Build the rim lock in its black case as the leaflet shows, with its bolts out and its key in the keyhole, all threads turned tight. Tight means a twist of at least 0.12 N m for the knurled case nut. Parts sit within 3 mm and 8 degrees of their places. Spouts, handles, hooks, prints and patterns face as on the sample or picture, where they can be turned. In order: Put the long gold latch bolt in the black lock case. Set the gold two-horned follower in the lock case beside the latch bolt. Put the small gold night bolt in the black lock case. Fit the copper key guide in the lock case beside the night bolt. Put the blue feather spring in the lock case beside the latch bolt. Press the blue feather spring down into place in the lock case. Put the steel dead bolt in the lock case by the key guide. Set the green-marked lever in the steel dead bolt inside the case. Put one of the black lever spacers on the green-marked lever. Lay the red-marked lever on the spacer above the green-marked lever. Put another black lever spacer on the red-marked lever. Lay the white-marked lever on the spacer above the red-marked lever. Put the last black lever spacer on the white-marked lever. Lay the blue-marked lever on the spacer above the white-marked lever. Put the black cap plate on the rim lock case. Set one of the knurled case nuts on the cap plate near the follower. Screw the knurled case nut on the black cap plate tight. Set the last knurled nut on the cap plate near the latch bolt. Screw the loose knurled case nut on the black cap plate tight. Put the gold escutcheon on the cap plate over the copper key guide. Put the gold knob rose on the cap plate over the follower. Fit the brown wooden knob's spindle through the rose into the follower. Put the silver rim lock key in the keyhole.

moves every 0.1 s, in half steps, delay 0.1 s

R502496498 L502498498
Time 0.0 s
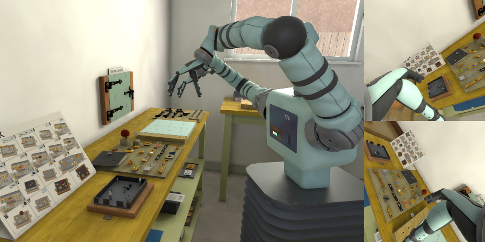C515 R513549560500600500401500487080t513490603i518589604m503590605e590541599 L504530461500600500599500513081t513510603i518411604m503410605e557488394

R504492499 L504492499
R505480497e504484501 L507480497e506484503
R507468497500500502500e506466501 L507468497500500502500e512466504
R506456499e510450502 L506456499e513456506
R506448499e506444499 L506448499e511456508
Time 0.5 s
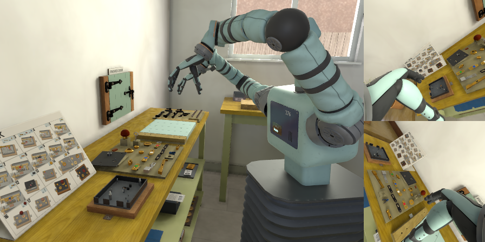C515 R513545560500600499401500487080t513490603i518589604m503590605e591537599 L505525461500600500599500513081t513510603i518411604m503410605e559484394

R504444499e502442498 L505444497e511456508
R500450498e504444499 L501452496e509458506
R501454496e506446499 L498456498e507460507
R500460498e506452499 L500460498e505462505
R502460498e506454501 L502462498e505462505
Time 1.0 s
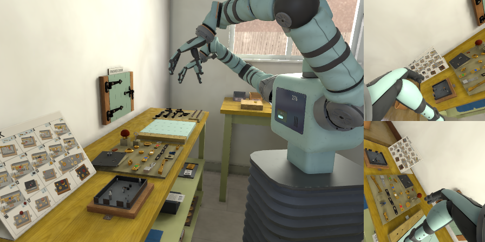C515 R514531560500600500401500487080t513490603i518589604m503590605e592521599 L505511461500600500599500513081t513510603i518411604m503410605e562471396

R504458499e504454499 L502460498e505462505
R502458498e504454499 L503460496e503464505
R503460496e502454498 L503462496e502466502
R503460496e504454501 L500460498e501464504
R500458498e504454501 L500458498e503460505
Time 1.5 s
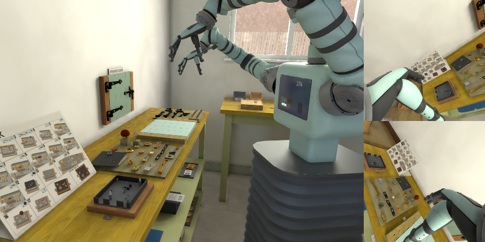C515 R514522560500600499401500487080t513490603i518589604m503590605e594508599 L505502461500600500599501513081t513510603i518411604m503410605e564461397

R500458498e502454500 L502460498e501460504
R502462498e502456500 L502464498e500462502
R502472498e504464501 L502474498e498468502
R503488496500500498500e500482500 L501488496e498484502
L501496496500500498500
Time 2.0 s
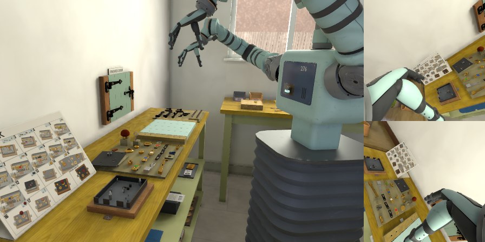C515 R513512560500600500401500487080t513490603i518589604m503590605e595496599 L505493461500600500599501513081t513510603i518411604m503410605e564450397

hold
hold
hold
hold
R504494499 B501499497
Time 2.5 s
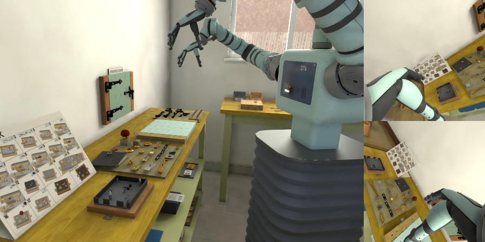C515 R513512560501600500401501487080t513490603i518589604m503590605e594496599 L504493461501600500599499513081t513510603i518411604m503410605e564450398

B503497490
B505495481
B507493472
B509490463
B512488454
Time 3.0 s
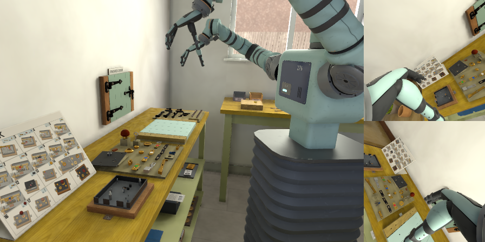C515 R517512569500600500400500494080t513490603i518589604m503590605e599496602 L502493471500600500600500506081t513510603i518411604m503410605e558450403

B514486447
B515484441
B516482435
B517481430
B518479426
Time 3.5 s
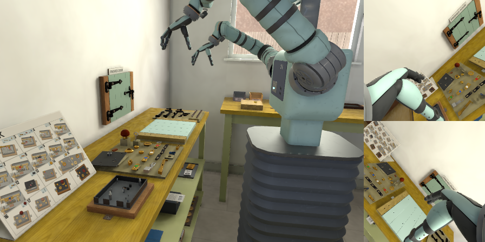C515 R533512597500600500401501517080t513490603i518589604m503590605e620496610 L496493504500600500599499484081t513510603i518411604m503410605e538450424

B519478423
B520478421
B520478420
B520478420
B519479421
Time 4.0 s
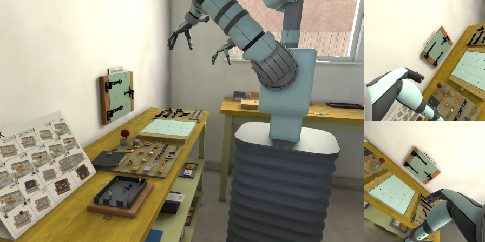C515 R565512628500600499411501545080t513490603i518589604m503590605e651496614 L502493551500600499589499455081t513510603i518411604m503410605e518450461

B519479424
B518480427
B517481431
B516483437
B514484443
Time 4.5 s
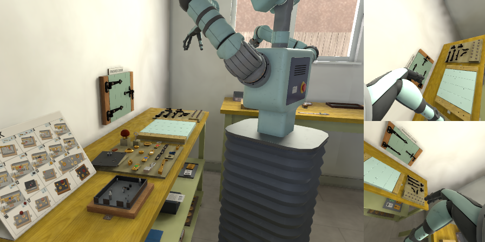C515 R602512647500600499427500568080t513490603i518589604m503590605e681496609 L520493590500600499573500432081t513510603i518411604m503410605e509450500

B513486450
L501496492502500500500 B511489458
B509491466
B506493474
B504496483
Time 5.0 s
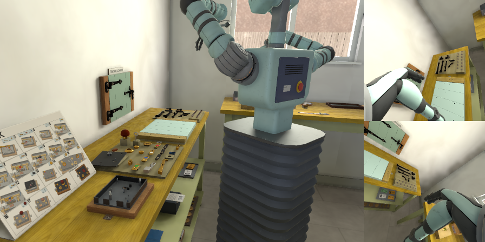C515 R625512653500600499439500579080t513490603i518589604m503590605e698496602 L535493610500600500561500421081t513510603i518411604m503410605e510450525

hold
hold
hold
hold
hold
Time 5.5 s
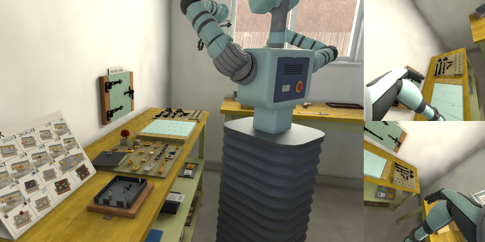C515 R628512652500600499441500581080t513490603i518589604m503590605e701496600 L537493612500600500559500419081t513510603i518411604m503410605e510450529

L500498500
hold
hold
hold
hold
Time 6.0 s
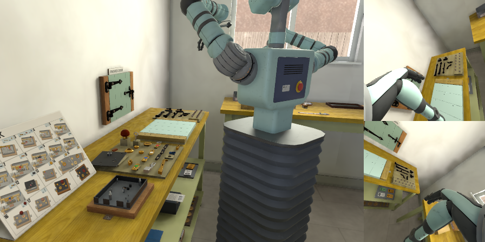C515 R628512653500600499441501581080t513490603i518589604m503590605e701496600 L537493612500600500559500419081t513510603i518411604m503410605e510450529

L501500496
L503508496498504500500
L507518497494508497500e490518512
L513528496493512495500e481528517
L517538493491516492500e474538520
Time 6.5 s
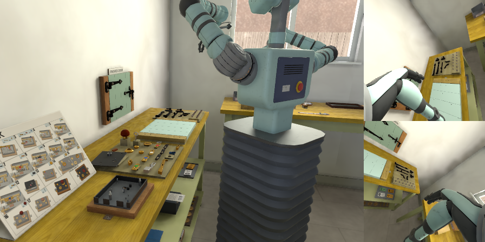C515 R628512653500600499441500581080t513490603i518589604m503590605e701496600 L538496612501600497556497417081t513510603i518411604m503410605e509452530

L520546491491520490500e470546521
L522552488490524488500e465558525
L525556484490526484500e461572526
L527556482491528480500e458584523
L526554480493530479500e454598519
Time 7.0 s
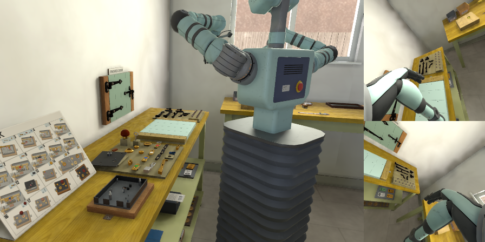C515 R628512653500600499441500581080t513490603i518589604m503590605e701496600 L544509610509599488538485409081t513510603i518411604m503410605e500466536

L522548477498530477500e455606513
L516542474500530474500e459614505
Re500500500 L507536473505526470500e461626493
L494532473509522469500e466638484
L478528472515516468500e474642471
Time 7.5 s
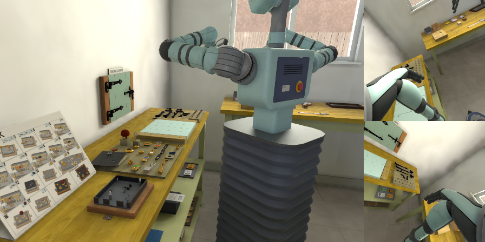C515 R628512653500600499441500581080t513490603i518589604m503590605e701496600 L550523603530594482505480402081t513510603i518411604m503410605e488496538

L460526471519508469500e479644454
L443526468521502473500e490642439
L425532463522494475500e502642425
L410540456522484479500e513636411
L396550446519476485500e523626400
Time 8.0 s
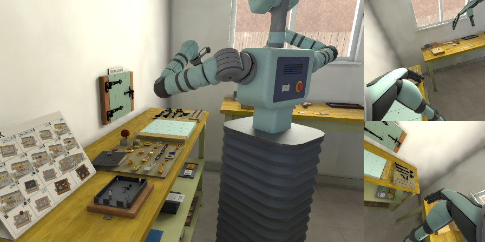C515 R628512653500600499441500581080t513490603i518589604m503590605e701496600 L536531596553585500500500400081t513510603i518411604m503410605e483535523

L385558434516470490500e535614390
L380566417512464498500e544600382
L381574401508460503500e553584375
L384578383501458508500e562568373
L392578368492456513500e568550375
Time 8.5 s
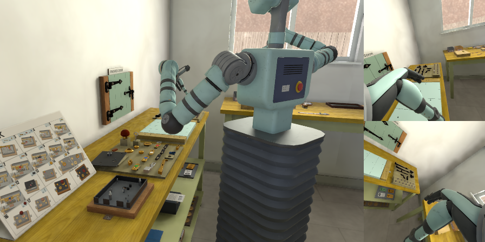C515 R628512653500600499441500581080t513490603i518589604m503590605e701496600 L503549575552581529533513406081t513510603i518411604m503410605e494566491

L406574357485458518500e571534378
L420566349481460519500e573518382
L435558345476462520500e571506390
L449546345472466522500e568494398
L462534350470470519500e564486409
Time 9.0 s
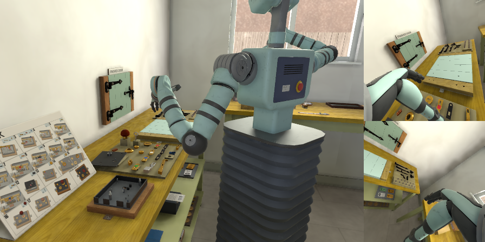C515 R628512652500600499441500581080t513490603i518589604m503590605e701496600 L479568535524592531564508424081t513510603i518411604m503410605e514574458

L473522362471474517500e560478421
L482514375471478515500e552476432
L488506392473482514500e544474444
L495500412476486512500e536476455
L497496431480490509500
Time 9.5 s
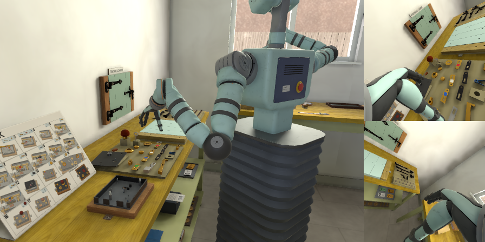C515 R628512652500600499441500581080t513490603i518589604m503590605e701496600 L472573499504599509579502438081t513510603i518411604m503410605e530569437

L498496453487494506500
L498498473491496503500
L500498490
hold
hold
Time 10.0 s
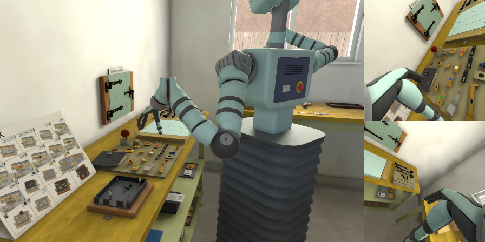C515 R628512652500600499441500581080t513490603i518589604m503590605e701496600 L472572489500600500581500442081t513510603i518411604m503410605e535565431

hold
hold
L498498500
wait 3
Lm500503500
Li498500500m500520498
Li496500500m500543483
Li495500500m501548463
Lm502532462
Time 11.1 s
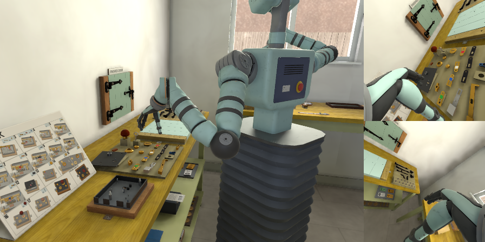C515 R628512652500600499441500581080t513490603i518589604m503590605e701496600 L472572489500600500581500442077t513510603i516411604m503431603e535565431

Lm502513475
hold
Lm500501495
Lt500499501i500502501
L502506500500498500500t500493501i500507500m500500497
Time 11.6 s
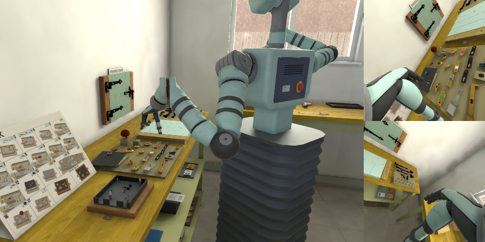C515 R628512652500600499441500581080t513490603i518589604m503590605e701496600 L472572489500600500581500442060t513510603i513413604m505463566e535565431

L504520501500496500500t500490499i500512493
L508540503500490502500t500488494i500512490
L512558504500480502500i500511487e563544549
L519572505500470502500i501510492
L525582506502460502500t497500492i501510495e589528551
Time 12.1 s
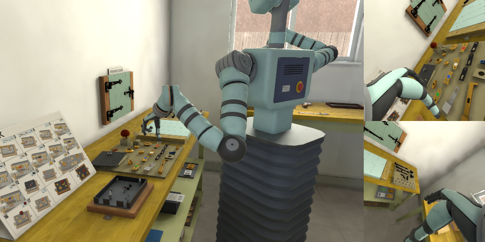C515 R628512652500600499441500581080t513490603i518589604m503590605e701496600 L473581490499600500586501449036t515495603i513428596m505463562e544571438

L527584509502458502500i501509498e577506523
L527584507499458504500t499500487e562494506
L524576504499464504500t500494492i501505500e541488497
L518566503500474502500t501490495i501504501e522488491
L510550502500484500500t501490497e508490489
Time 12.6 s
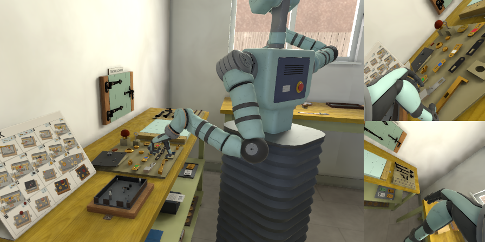C515 R628512653500600499441500581080t513490603i518589604m503590605e701496600 L480602492497600500598503481029t513493594i514440591m505463562e563574444

L504534501i500502500e498494488
L500518498500498500500t500497500e496496489
L498504498t500498500
Lt500497500
hold
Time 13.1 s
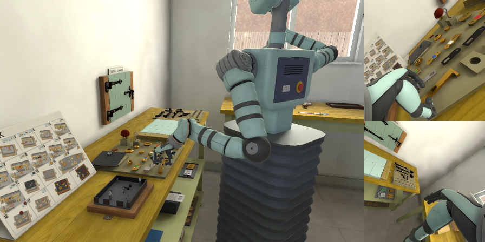C515 R628512652500600499441500581080t513490603i518589604m503590605e701496600 L483613492496600500600504492016t514482591i515444591m505463562e564572442

Lt500497499i500504499m500500499
Lt500499500i499500500m500501500
Lt500497499i500502499m500500499
L496498497t501499500i500498500m500500501
hold
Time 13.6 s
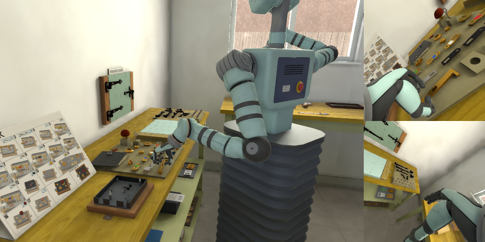C515 R628512652500600499441500581080t513490603i518589604m503590605e701496600 L483612492496600500600504492011t514478590i514445591m505464562e564572442

hold
hold
Le515508521
Le531518546
Le537520559
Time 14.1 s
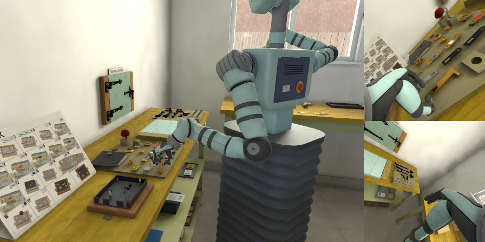C515 R628512652500600499441500581080t513490603i518589604m503590605e701496600 L482612492496600500600504492011t515477590i515444591m505464563e565573443

Le532518560
hold
hold
hold
hold
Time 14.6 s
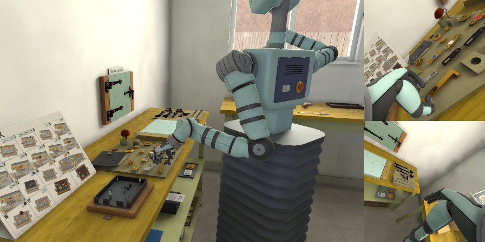C515 R628512653500600499441500581080t513490603i518589604m503590605e701496600 L482612492496600500600504491011t515477590i515444591m505464563e571576454

L498508500
L500516500e497496491
L500518500e493494483
L498516500e493494483
hold
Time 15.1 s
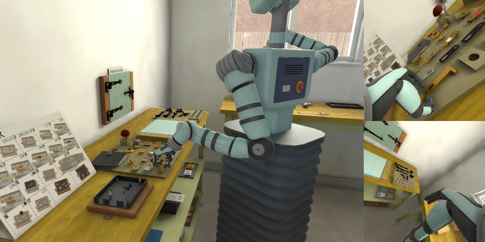C515 R628512653500600499441500581080t513490603i518589604m503590605e701496600 L482616492496600500600504492011t515477590i515444591m505464563e570576452

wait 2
L498500500t500498501i500502501
Lt500496501i500504501
Li500505500
Lt500496500i501505500
Li501505500
